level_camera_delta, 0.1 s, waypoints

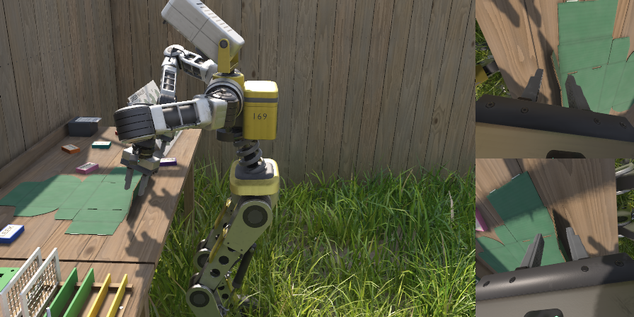R -312 596 1641, -26 97 0, 95 25 -18, 40. L -319 597 1317, -26 97 0, -91 -24 35, 40. Base. Camera 1483, 1 35 94, 100 -2 0

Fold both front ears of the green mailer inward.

R496518500500500500496 L496517500500501500496 B500500500
